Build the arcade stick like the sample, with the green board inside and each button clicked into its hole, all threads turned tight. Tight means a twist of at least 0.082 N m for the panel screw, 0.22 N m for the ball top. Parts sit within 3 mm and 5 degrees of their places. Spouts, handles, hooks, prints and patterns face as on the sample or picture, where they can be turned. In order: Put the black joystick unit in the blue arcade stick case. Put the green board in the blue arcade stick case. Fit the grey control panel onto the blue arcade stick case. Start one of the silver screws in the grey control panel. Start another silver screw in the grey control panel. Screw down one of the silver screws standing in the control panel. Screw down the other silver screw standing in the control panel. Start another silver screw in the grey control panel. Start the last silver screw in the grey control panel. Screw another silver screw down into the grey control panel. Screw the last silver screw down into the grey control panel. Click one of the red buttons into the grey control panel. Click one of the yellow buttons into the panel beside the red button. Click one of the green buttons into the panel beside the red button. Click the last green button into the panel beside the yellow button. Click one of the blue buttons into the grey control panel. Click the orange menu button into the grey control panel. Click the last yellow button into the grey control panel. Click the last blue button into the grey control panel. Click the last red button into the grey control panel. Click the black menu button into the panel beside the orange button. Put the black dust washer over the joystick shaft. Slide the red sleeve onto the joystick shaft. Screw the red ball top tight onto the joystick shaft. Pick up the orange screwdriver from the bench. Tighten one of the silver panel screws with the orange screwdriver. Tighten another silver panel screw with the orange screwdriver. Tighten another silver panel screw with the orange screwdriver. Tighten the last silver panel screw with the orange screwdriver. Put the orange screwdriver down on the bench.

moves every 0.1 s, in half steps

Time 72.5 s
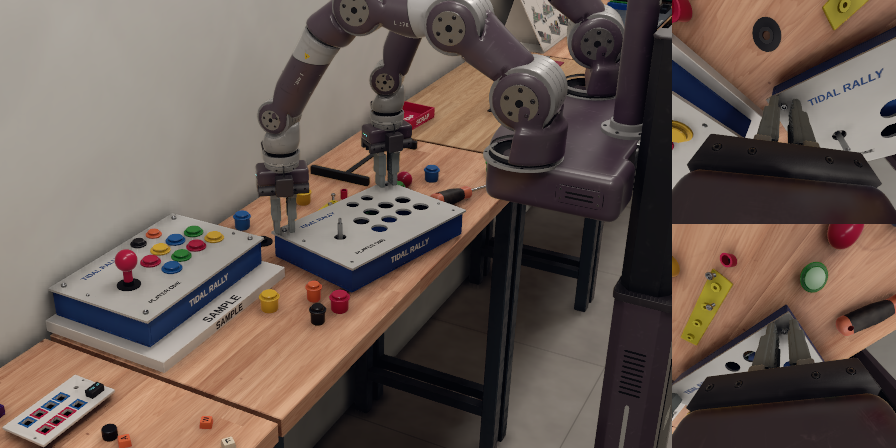C526 R524703717500600500588500548017e557586711 L473705665500600500597500524017e511592647

R503498500498390501500 L502498499498390501500
R503498500500396500500 L502498499498396501500
R503498500500434500500 L503498500501434502500
R502500499500474500500 L503498500501474502500
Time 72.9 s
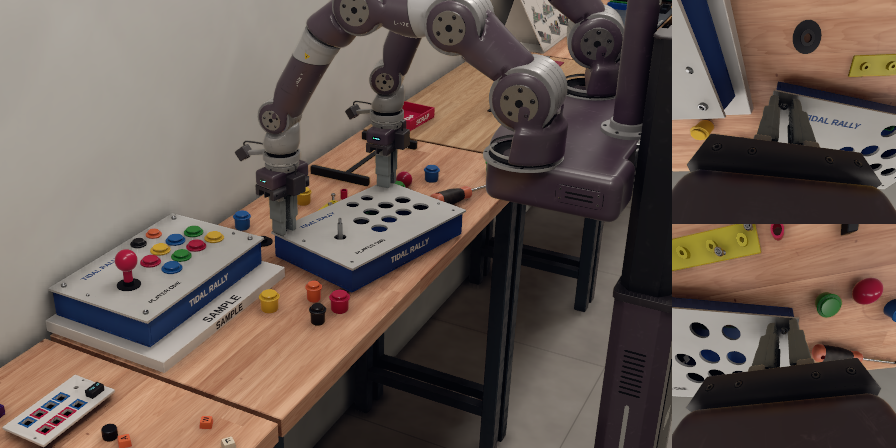C526 R524703717501600500546500589017e558586711 L473705665499600500567500574017e511592647

hold
hold
hold
hold
R503498500501546502483 L503498500500546500483
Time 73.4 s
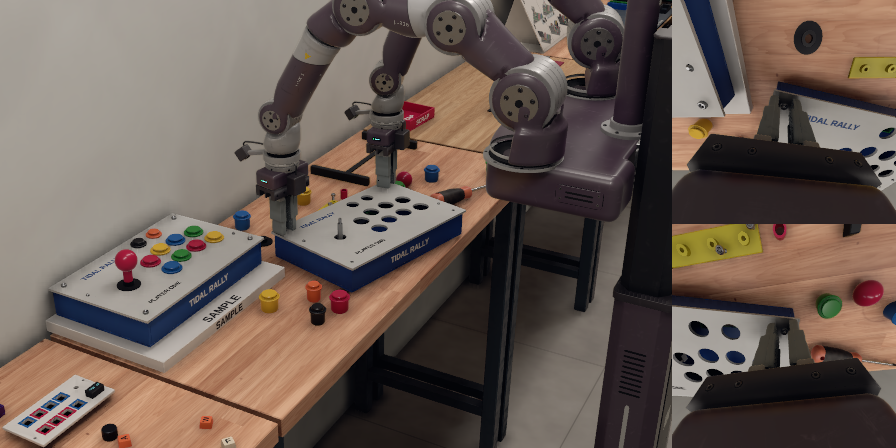C526 R524703717501600500549500587017e557586711 L473705665499600500569500572017e512592647

R503498500501592502500 L502498499500592500500
R504498499500610500500 L502498499500610500500
R504498499500612500500 L502498499500612500500
R503498498500612500500 L502498499500612500500
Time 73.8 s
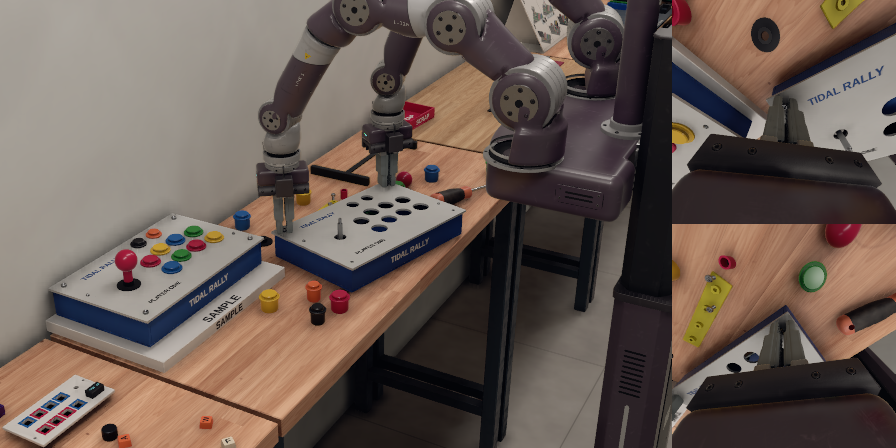C526 R525703718500600500597500526008e558586711 L473705665499600500600501501008e512592647

R502498499502612499500 L502498499500612500500
R502498499502612499500 L502498499500612500500
R502498499500612500500 L503498500500612500500
R502498499500612500500 L503498500500612500500
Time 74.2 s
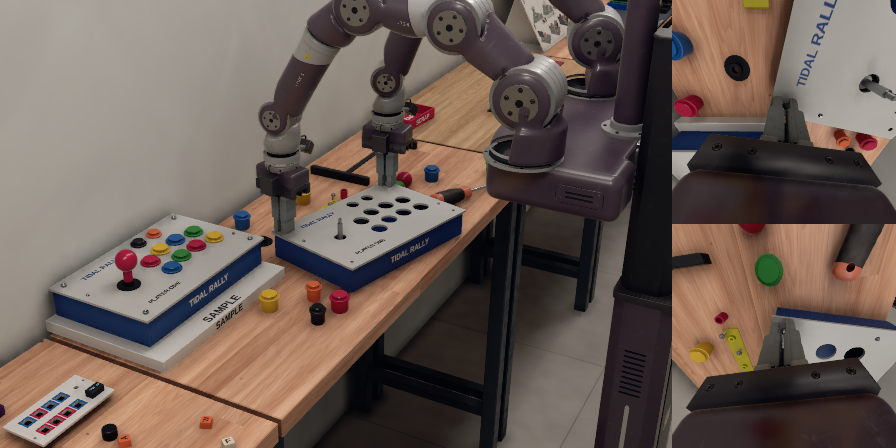C526 R525703717501600501585500447008e558586711 L473705665499600500569501428008e512592647

R502498499500610500500 L503498500500612500500
R502498499500610500500 L503498500500610500500
R500498500500612500500 L503498500500610500500
R500498500500612500500 L503498500500612500500
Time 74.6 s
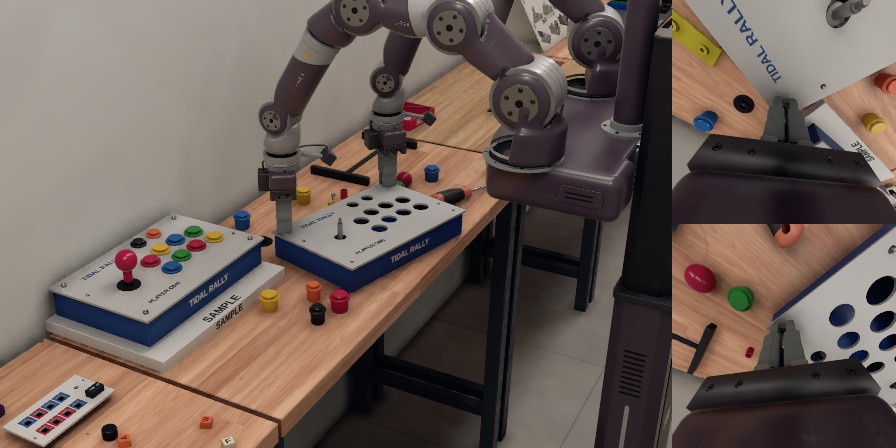C526 R525703717501600500520500402008e558586711 L473705665499600500495500400008e512592647

R500498500500612500500 L503498500500612500500
R500498500503612500500 L503498500500612500500
R500498500503612500500 L503498500500612500500
R501498502501610502500 L503498500500612500500
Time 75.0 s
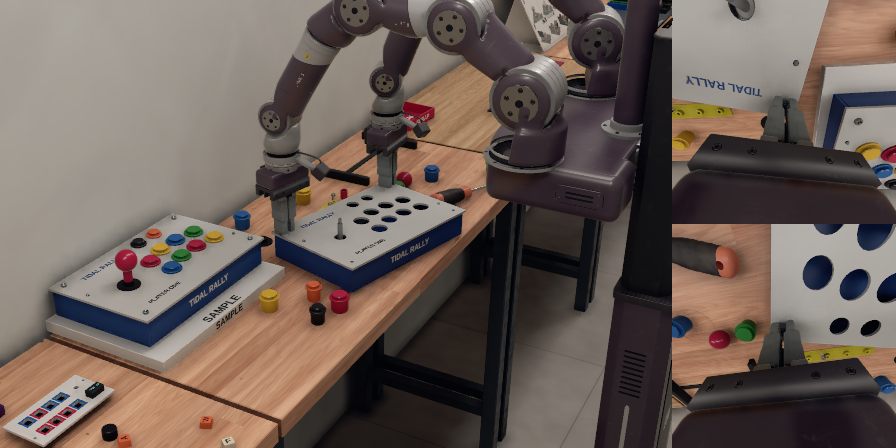C526 R525703717502600500442501418008e557586711 L473705665499600500423500436008e512592647

R501498502500612500500 L503498500500612500500
R501498502500612500500 L503498500500610500500
R501498502503612500500 L503498500500610500500
R502498503503612500500 L503498500500612500500
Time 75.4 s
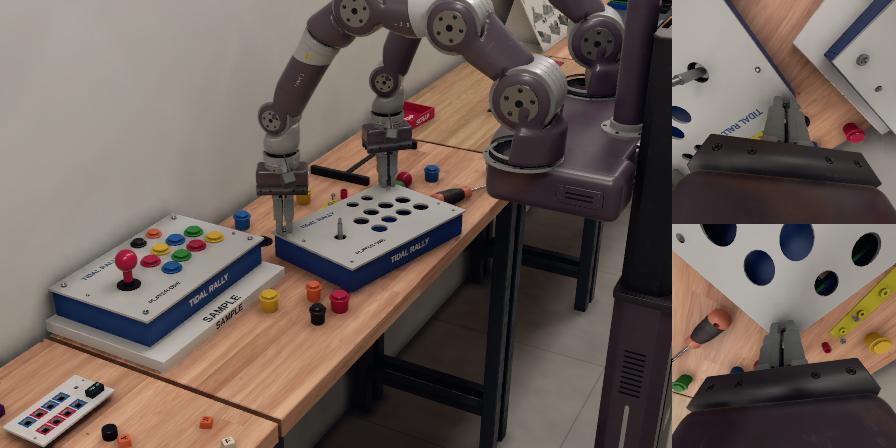C526 R525703717501600499401501487008e558586711 L473705665500600500401500512008e512592647

R502498503502610499500 L503498500500612500500
R502498503500612500500 L503498500500612500500
R504498502502612499500 L503498500500612500500
R504498502502612499500 L503498500500612500500
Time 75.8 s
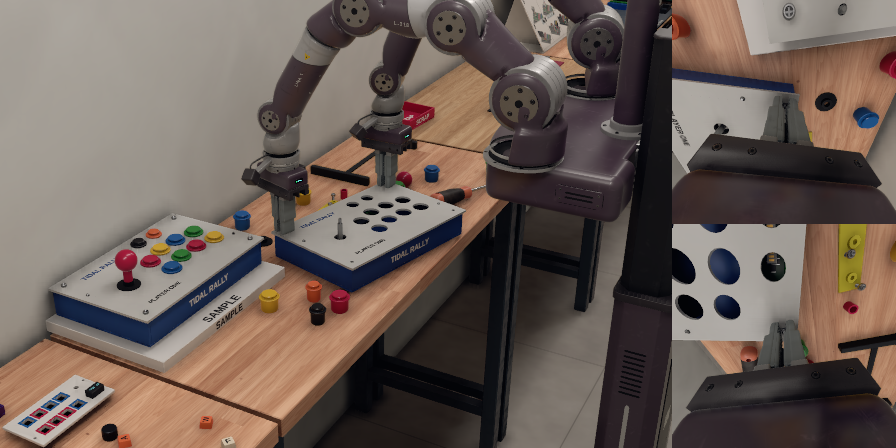C526 R524703717501600499422501563008e558586711 L473705665500600500441500581008e512592647

R504498502502612499500 L503498500500612500500
R504498502502612499500 L503498500501612502500
R506498501502604499500 L503498500501604502500
R506498501502566499500 L501498502500566500500
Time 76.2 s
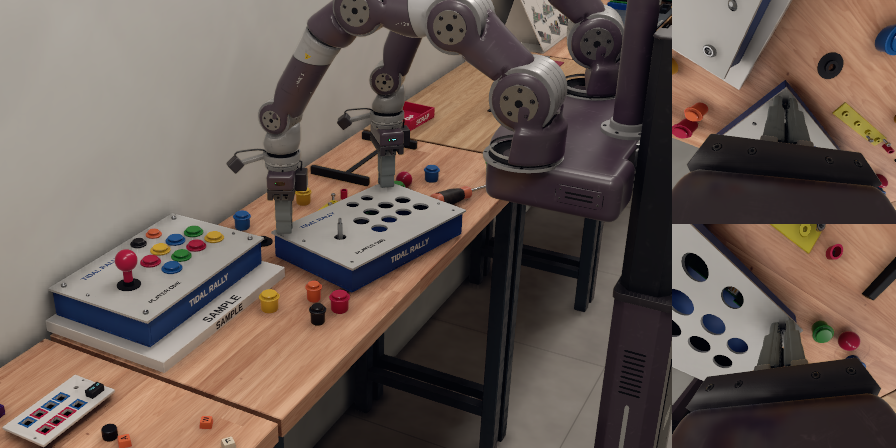C526 R524703717500600499487501599008e558586712 L473705665499600500513500599008e512592647

hold
R506496501502504499500
hold
hold
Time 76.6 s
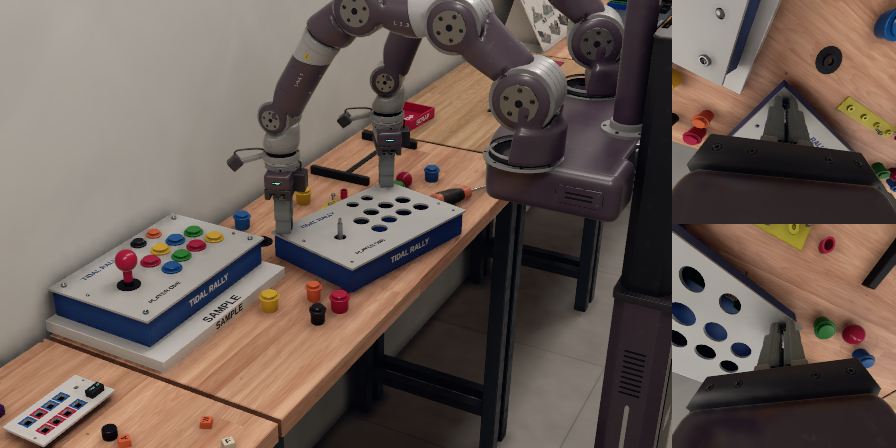C526 R524703717500600499492501600008e558586711 L473705665500600500517501598008e512592647

R506496501500454500510 L503498500501454502510
R506496501500408500509 L503498500501408502500
R504498499500388500500 L503498500500388500500
R502500499500388500500 L500498500500388500500
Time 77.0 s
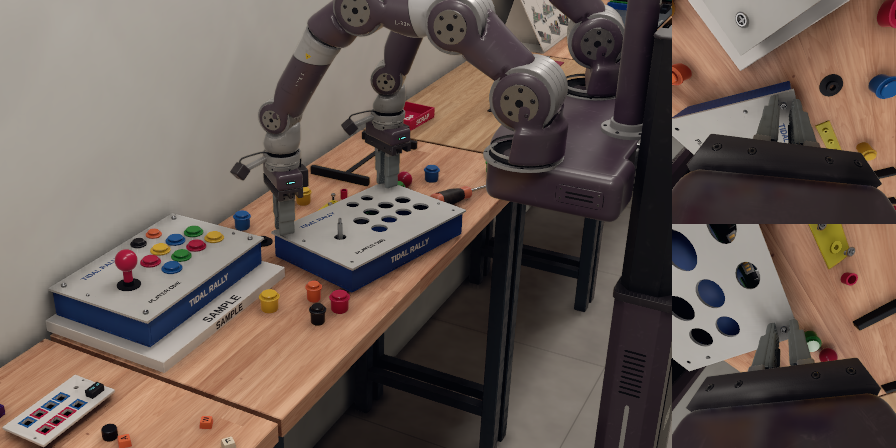C526 R525703717500600500435500576017e558586711 L473705665499600500456500590018e512592647

R502500499499388498500 L502498499500388500500
R503498500497388500500 L502498499500390500500
R503498500498388501500 L503498500500390500500
R503498500498388501500 L503498500500388500500
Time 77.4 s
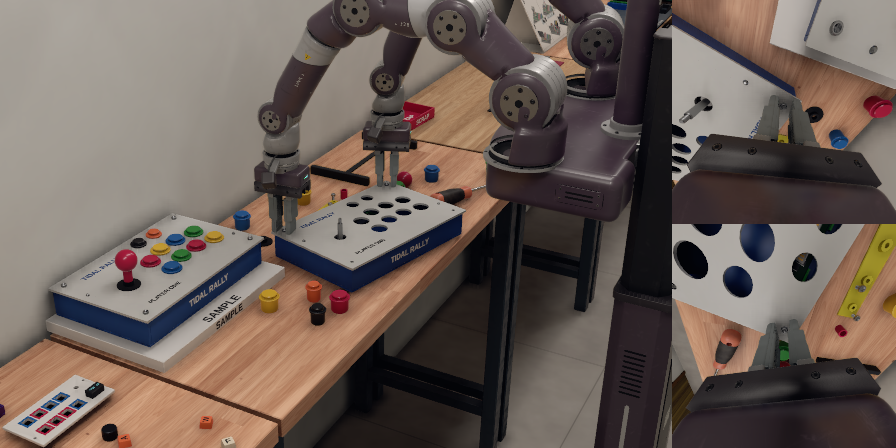C526 R525703717501600499400501504017e558586711 L473705665499600500405499530018e512592647

R503498500498388501500 L503498500500388500500
R503498500498390501500 L503498500500388500500
R502498499500390500500 L503498500500388500500
R502498499500388500500 L502498499500388500500
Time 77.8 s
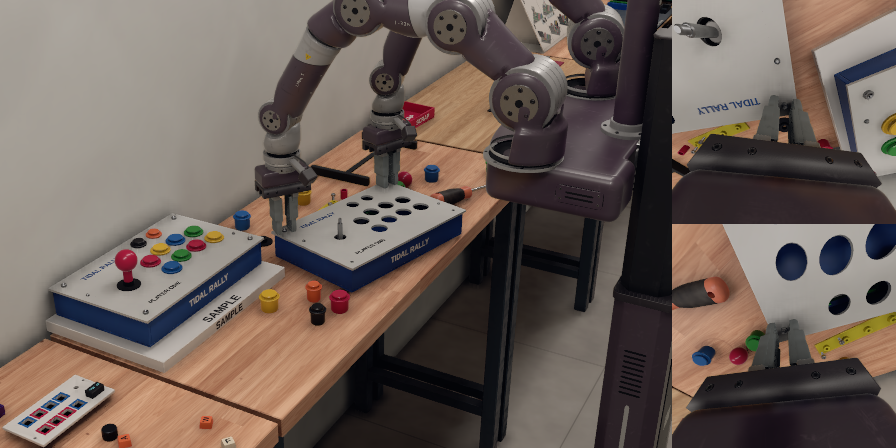C526 R525703717501600500428501430017e558586711 L473705665499600500413499450018e512592647

R503498500498388501500 L502498499500388500500
R503498500498388501500 L503498500500390500500
R503500500500388500500 L503498500500390500500
R502500499500388500500 L503498500500388500500
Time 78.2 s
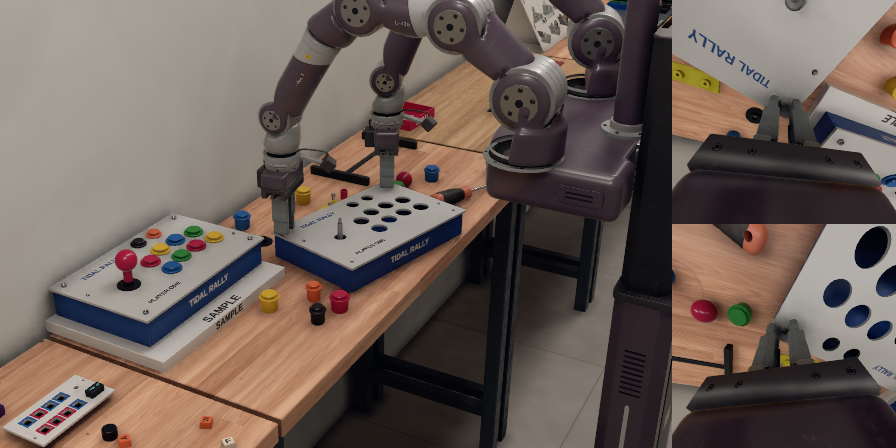C526 R525703717501600500502500400017e558586711 L473705665499600500476500403018e512592647

R502498499498390501500 L502498499500388500500
R500498500498390501500 L502498499500388500500
R503498500500388500500 L503496500500388500500
R503498500500388500500 L503498500500388500500
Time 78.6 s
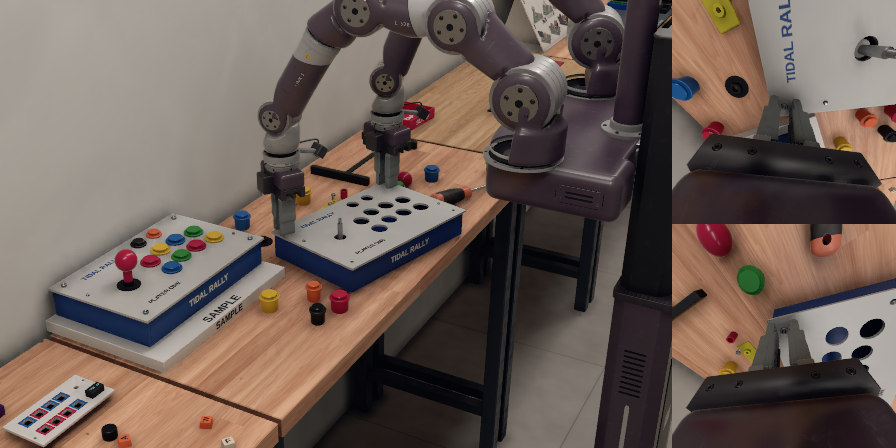C526 R525703717501600500574499433017e558586711 L473705665500600500555500416018e512592647

R503498500498388501500 L503498500500388500500
R503498500498388501500 L502498499501388502500
R502498499498388501500 L502498499501390502500
R502498499498388501500 L503498500500390500500
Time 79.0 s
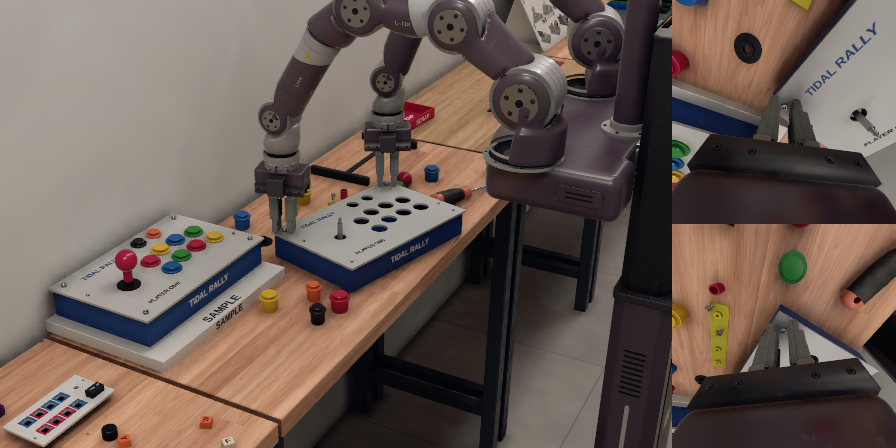C526 R525703717501600500600499508017e558586711 L473705665499600500598501483018e512592647

R500498500500390503500 L503498500500388500500
R501498502500390503500 L503498500500388500500
R503500500500388500500 L502498499500388500500
R503500500500396500500 L502498499500396500500
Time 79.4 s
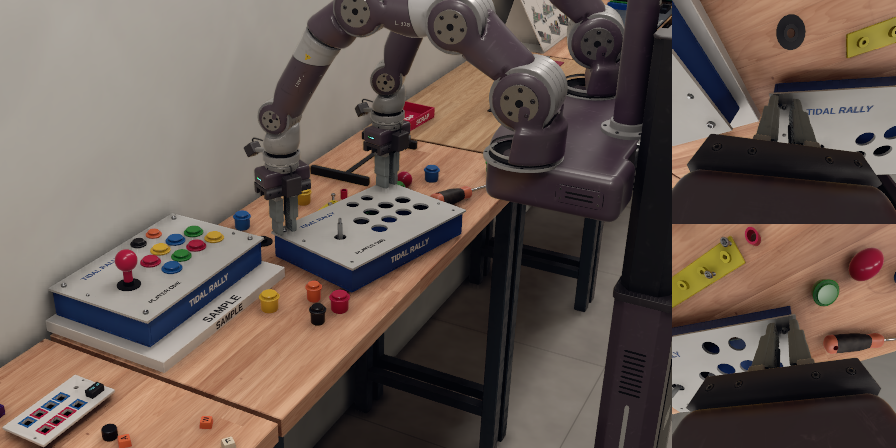C526 R525703717500600500563500578017e558586711 L473705665500600500580500560018e512592647

R502498499500434500500 L502498499498434501500
R502498499500474500500
L503496500500496500500
R503498500
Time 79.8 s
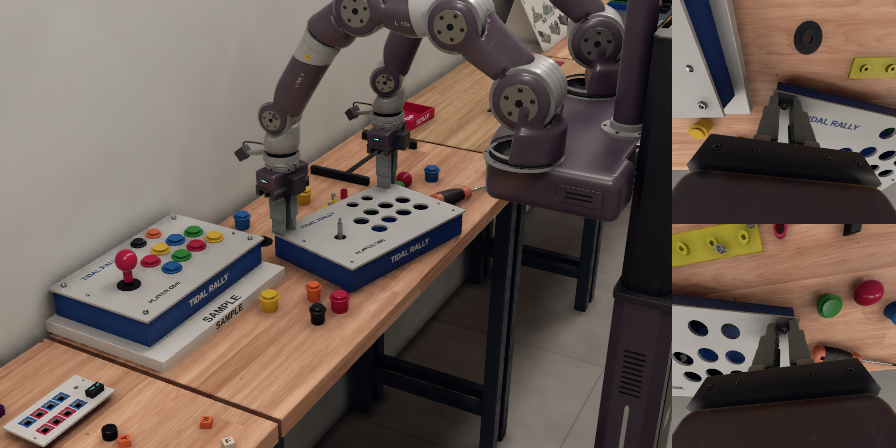C526 R525703717501600500545500589017e558586711 L473705665499600500567500575018e512592647

L503498500
hold
hold
R503498500500546500483 L502498499500546500482
R503498500500592500500 L502498499500592500500
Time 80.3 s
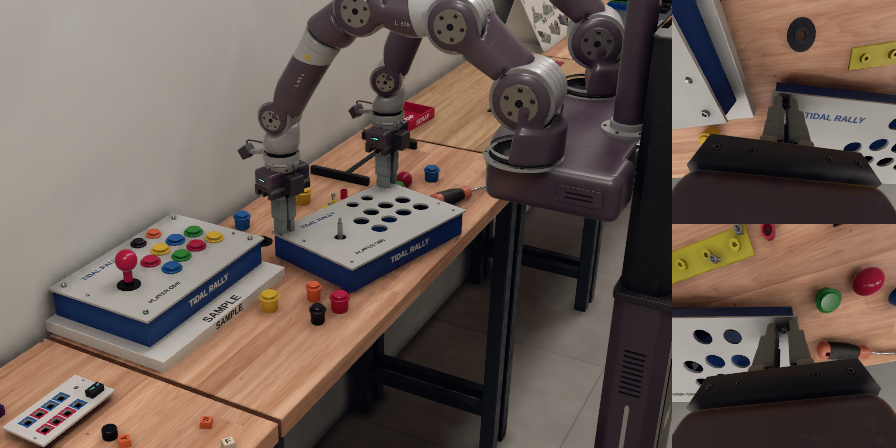C526 R525703717500600500564500577009e558586711 L473705665500600500581500558008e512592647

R502498499501610502500 L503498500500610500500
R503498500501612502500 L503498500500612500500
R503500500500612500500 L502498499500612500500
R503500500500612500500 L502498499500612500500
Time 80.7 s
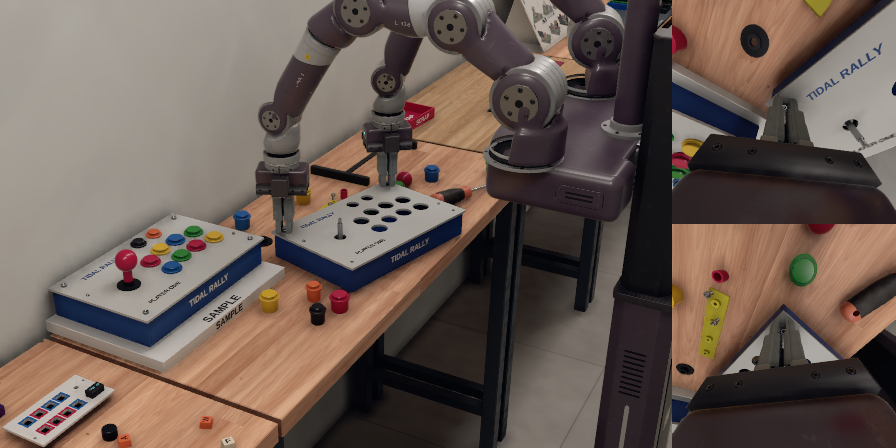C526 R525703717500600500600500506008e558586711 L473705665499600500598500481008e512592647

R503500500502612499500 L502498499500612500500
R503500500502612499500 L502498499500612500500
R503500500502610499500e491500501 L502498499500610500500e500502500
R503500500500610500500 L502498499500610500500
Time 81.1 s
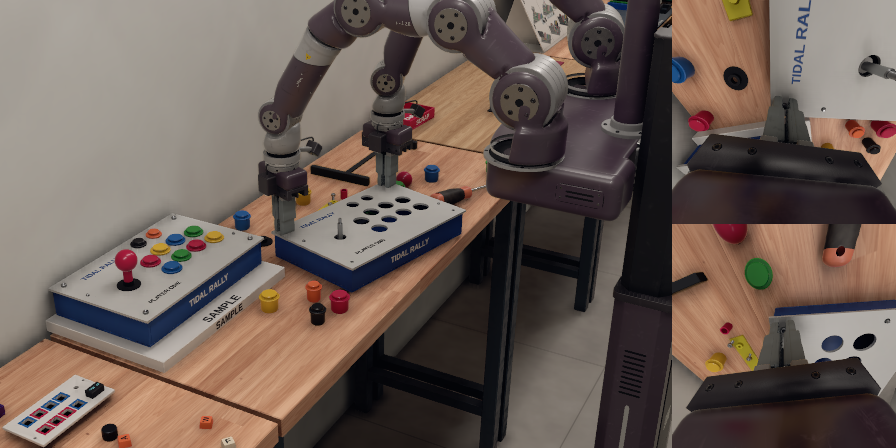C526 R525703717500600501573500431008e558586711 L473705665499600500553500415008e512592647

R503500500500612500500 L500498500500612500500
R503500500500612500500 L500498500500612500500
R503500500502612499500 L501498502500612500500
R503500500502612499500 L501498502500612500500
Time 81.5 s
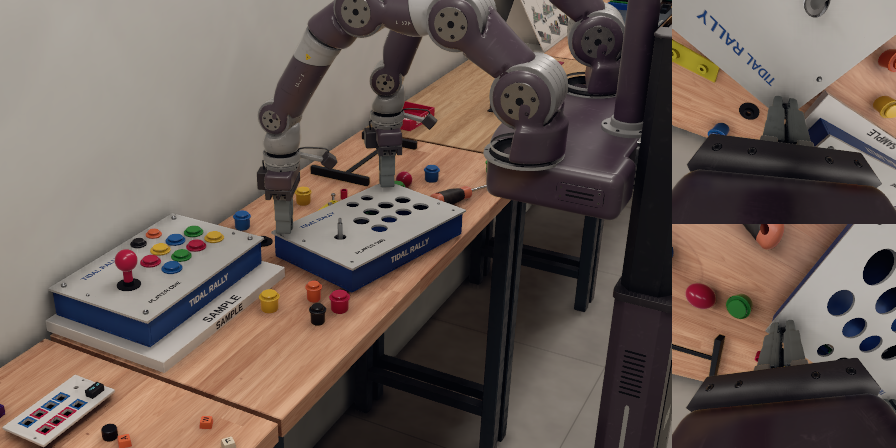C526 R525703717501600501499501400008e557586711 L473705665500600500474500403008e512592647

R503500500500612500500 L503498500500612500500
R503500500500612500500 L503498500500612500500
R503500500500612500500 L501498502500612500500
R503500500500612500500 L501498502500612500500
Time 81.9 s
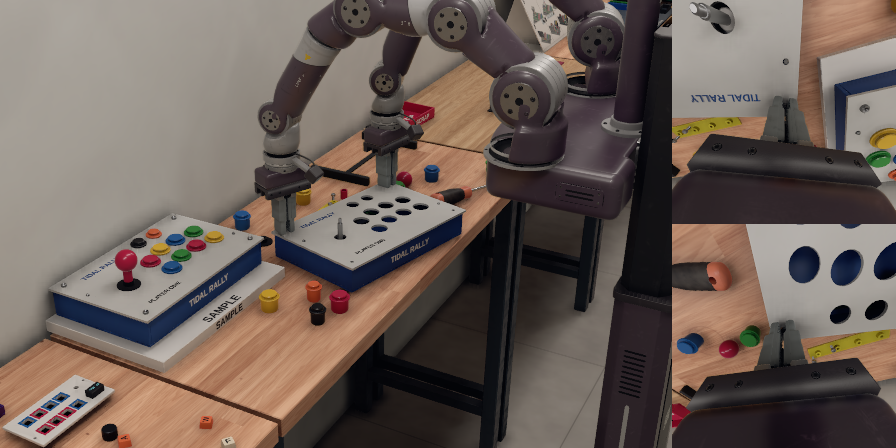C526 R525703717501600500427501432008e557586711 L473705665500600500412500453008e512592647

R503500500500612500500 L501498502502610499500
R503500500502612499500 L503498500502610499500
R503500500502610499500 L503498500501612502500
R503500500502610499500 L503498500501612502500
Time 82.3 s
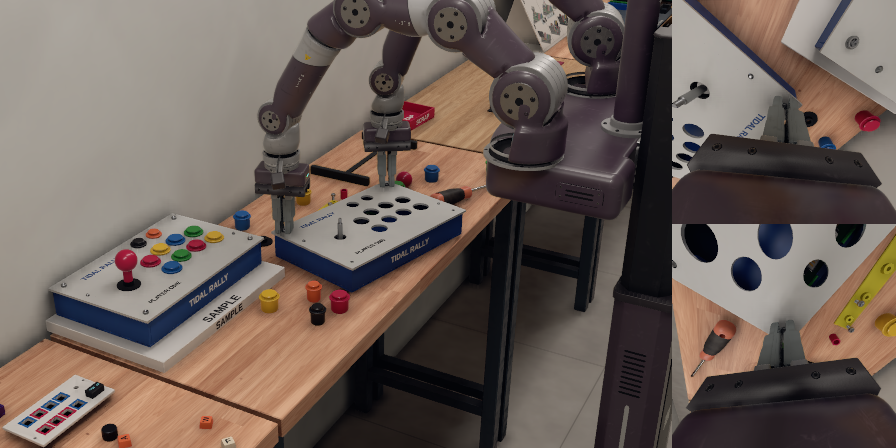C526 R525703717501600499400501507008e557586711 L473705665500600500405500532008e512592647

R503500500500612500500 L503498500500612500500
R503500500501612502500 L503498500500612500500
R503500500503612500500 L503498500500612500500
R503500500502612499500 L503498500500612500500
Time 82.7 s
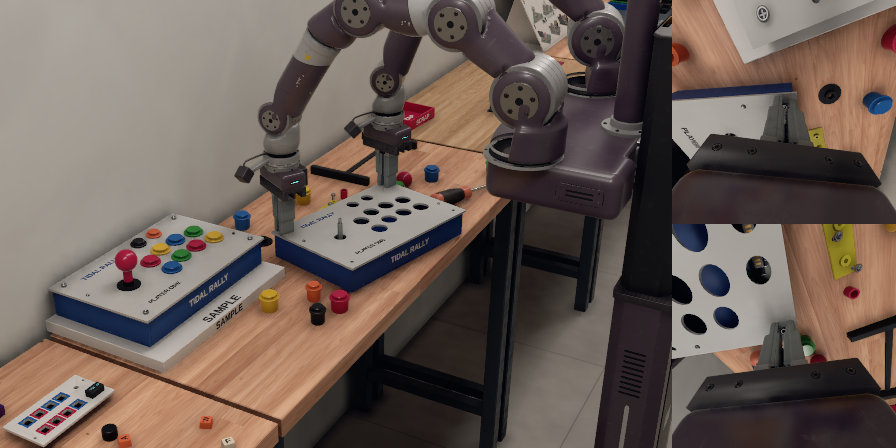C526 R525703717500600499437501578008e557586711 L473705665500600500459500591008e512592647

R503500500502612499500 L503498500500612500500
R503500500500604500500 L503498500500604500500
R503500500500566500500 L503498500500566500500
hold
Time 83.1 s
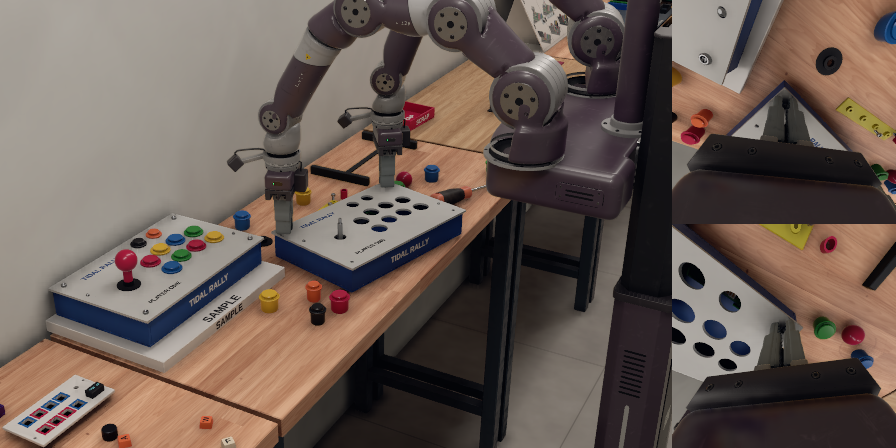C526 R525703717500600499492501600008e557586712 L473705665499600499517501599008e512592647

L503498500502504499500
hold
R503500500500500500500
R503500500500492500510 L503498500500492500510
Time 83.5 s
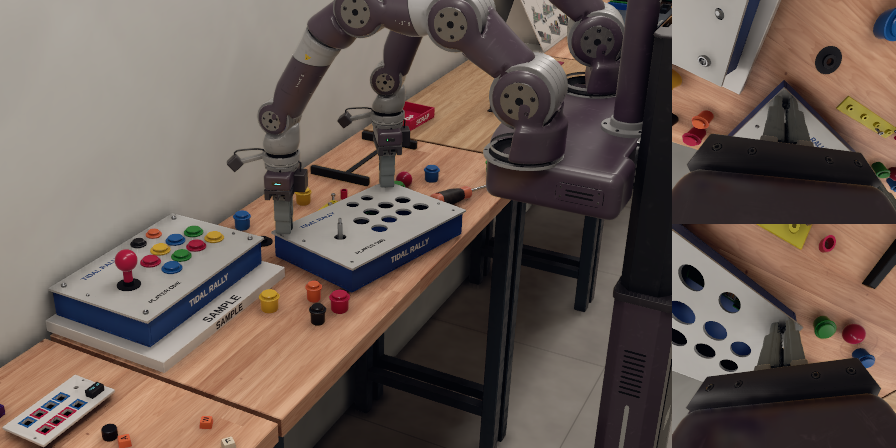C526 R525703717500600499492501600008e557586712 L473705665500600500517500599008e512592647

R503500500500454500509 L503498500500454500509
R503500500500414500500 L503498500500414500500
R500498500500392500500 L502498499498392501500
R502498499498388501500 L502498499498388501500
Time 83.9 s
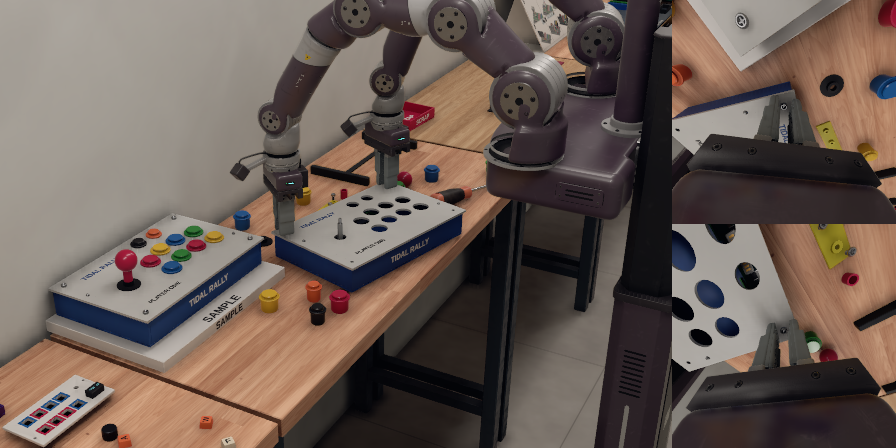C526 R525703717501600499435501576017e557586711 L473705665500600500456500590017e512592647

R502498499498388501500 L503498500500388500500
R503498500498388501500 L503498500500388500500
R501498502498388501500 L502498499500388500500
R501498502498388501500 L502498499500390500500
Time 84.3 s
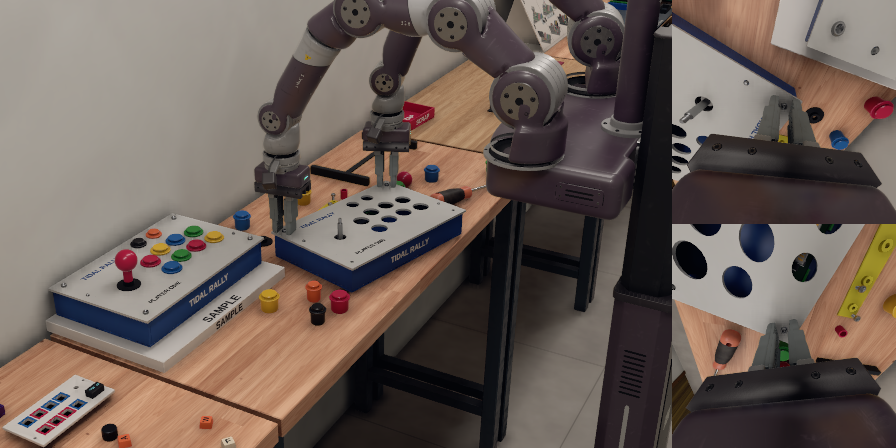C526 R525703717501600499400501505017e557586712 L473705665500600500405500530017e512592647

R502498499500388500500 L503498500500388500500
R502498499500390500500 L503498500500388500500
R503498500498390501500 L503498500500388500500
R503498500498388501500 L502498499500388500500
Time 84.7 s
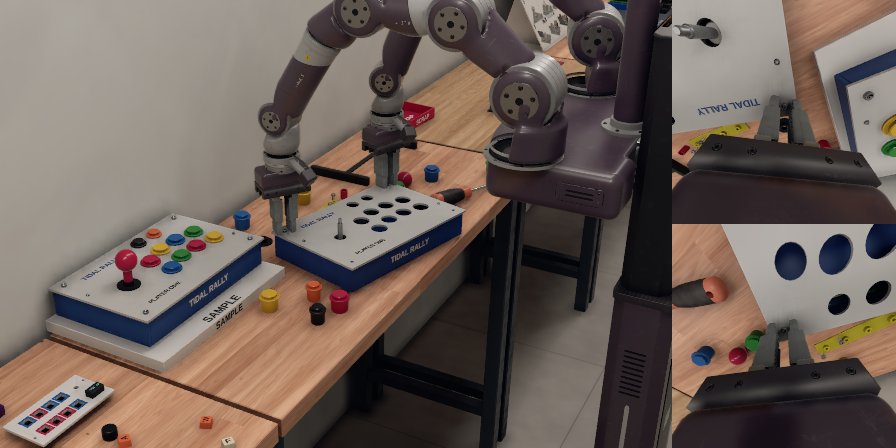C526 R525703717501600499428500431017e557586711 L473705665499600501413500450017e512592646

R503498500498388501500 L503498500500388500500
R503500500500388500500 L503498500500390500500
R503500500500388500500 L503498500500390500500
R502498499500388500500 L502498499500388500500
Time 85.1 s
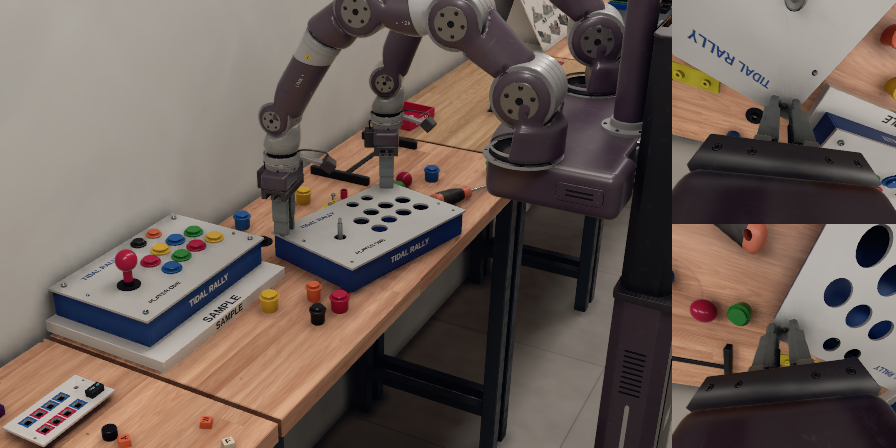C526 R525703717501600500502500400017e557586711 L473705665499600500476500403017e512592647

R502498499498390501500 L502498499500388500500
R503498500498390501500 L503498500500388500500
R503498500500388500500 L503498500500388500500
R503498500500388500500 L503498500500388500500
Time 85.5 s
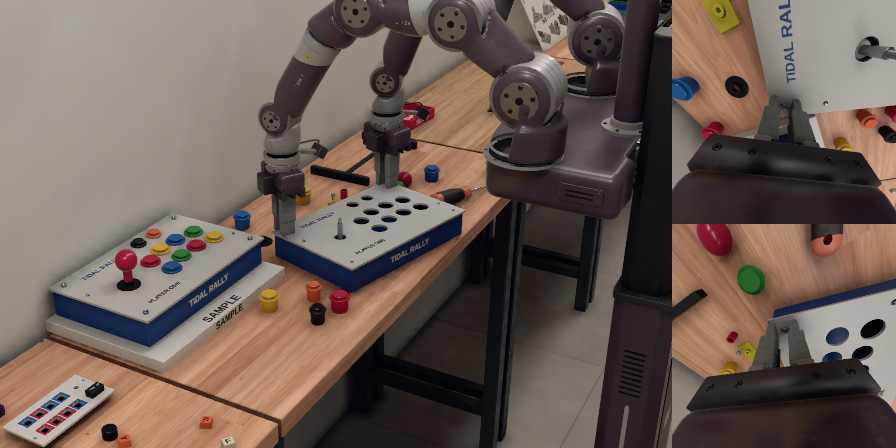C526 R525703717501600500574500433017e557586711 L473705665499600500555501416017e512592647

R502498499498388501500 L502498499500390500500
R503500500498388501500 L502498499500388500500
R503498500500388500500 L502498499500388500500
R503498500500390500500 L503498500500388500500
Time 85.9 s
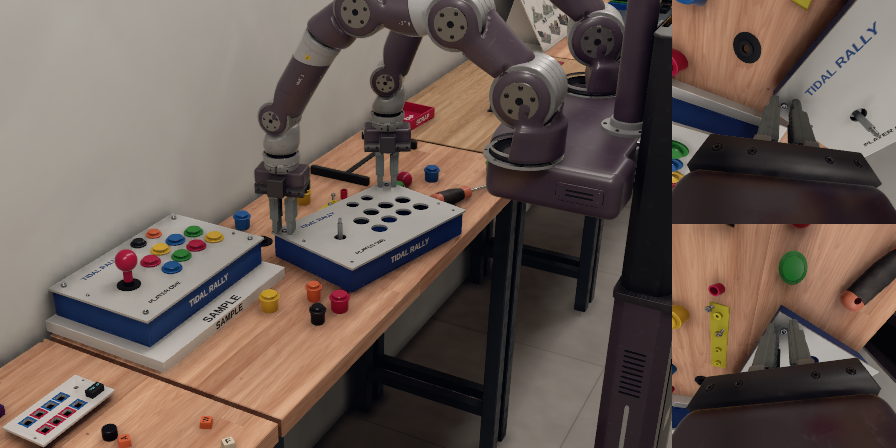C526 R525703717501600500600499508017e557586711 L473705665500600500599500483017e512593647

R502498499498390501500 L503498500500388500500
R502498499498388501500 L503498500500390500500
R503498500498388501500 L500498500498390501500
R503498500498396501500 L502498499498396501500
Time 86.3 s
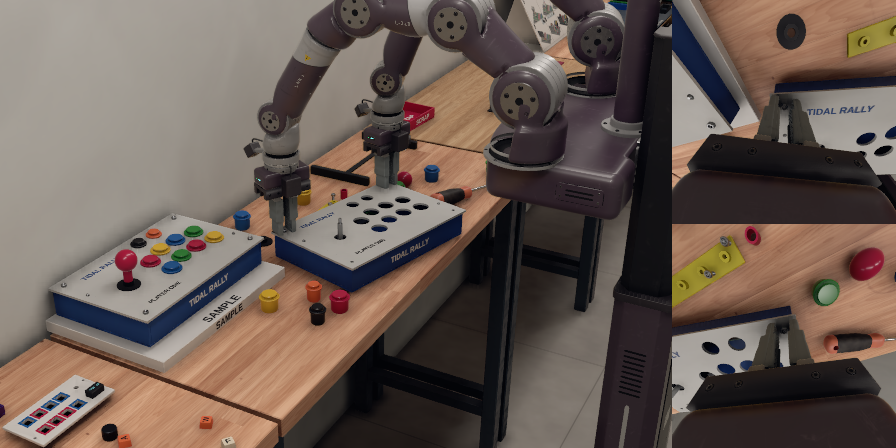C526 R525703717500600499563500578017e558586711 L473705665500600500580500559017e512593647

R503500500500434500500 L503498500500434500500
R502498499501474502500 L503496500500474500500
R502498499
hold
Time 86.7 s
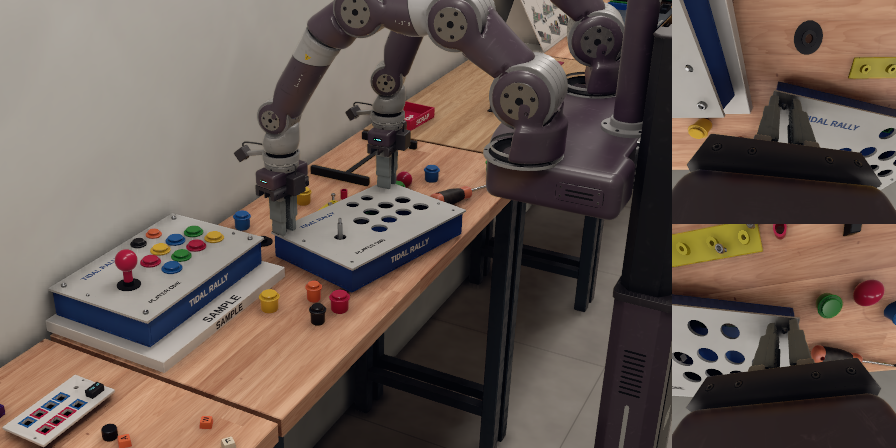C526 R525703717500600500545500589017e558586711 L473705665500600500566500575017e512593647

R503498500500508500483 L503498500501508502483
R501498502500546500500 L503498500501546502500
R500498500500588500500 L502498499500588500500
R501498502500608500500 L502498499500608500500
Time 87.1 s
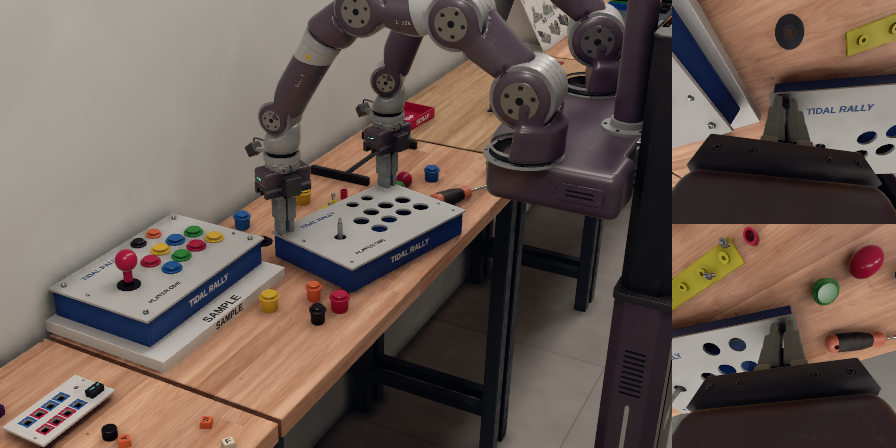C526 R525703717500600500578500562008e558586711 L473705665499600500591501541008e512592647

R501498502500612500500 L502498499500612500500
R501498502502612499500 L502498499500612500500
R501498502502612499500 L500498500500612500500
R503498500502612499500 L503498500500612500500
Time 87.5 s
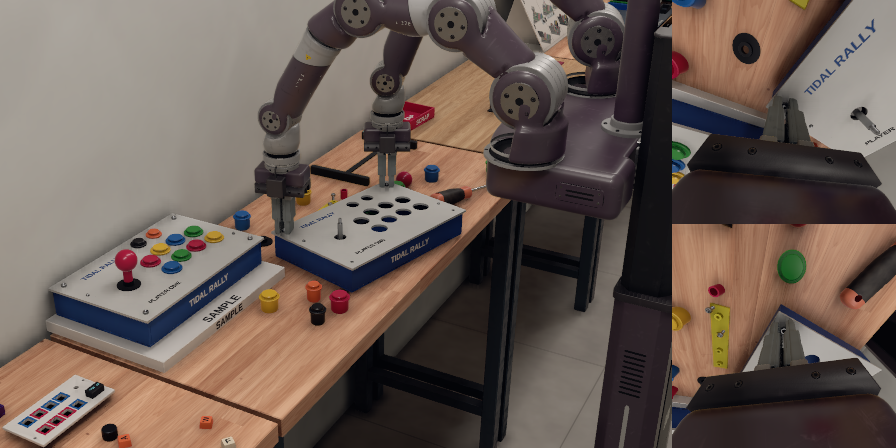C526 R525703717501600500599499486008e557586711 L473705665500600500592500462008e512592647

R503498500501612502500 L503498500500612500500
R503498500503612500500 L503498500500612500500
R503498500502612499500 L503498500500612500500
R503498500500612500500 L503498500500612500500
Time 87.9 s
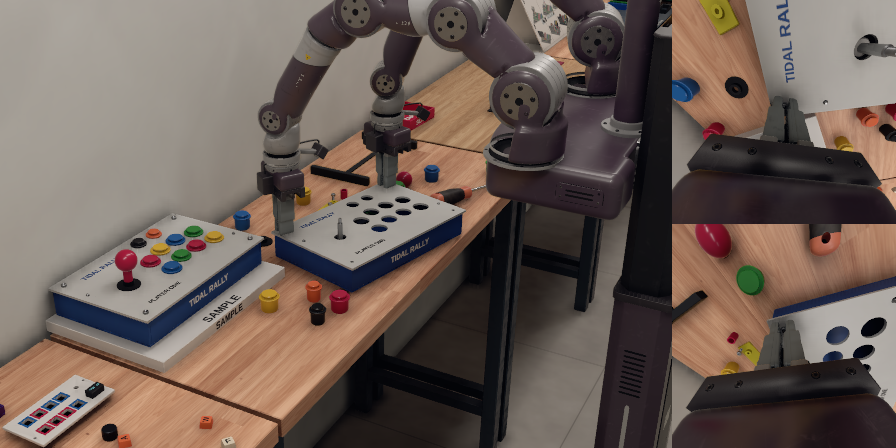C526 R525703717501600501557500418008e557586711 L473705665499600500536500407008e512592647

R503500500500612500500 L503498500500614500500
R503500500500612500500 L503498500500614500500
R503500500500612500500 L502498499500612500500
R503500500500612500500 L500498500500612500500
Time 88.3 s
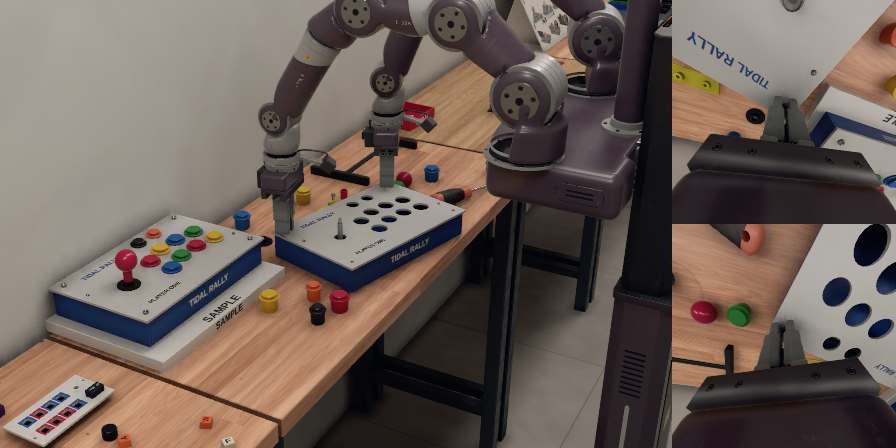C526 R525703717501600500480500402008e558586711 L473705665500600500456500410008e512592647

R503500500500614500500 L503498500500612500500
R501500502502612499500 L503498500500612500500
R501500502502612499500 L503498500500614500500
R503500500500612500500 L503498500500612500500
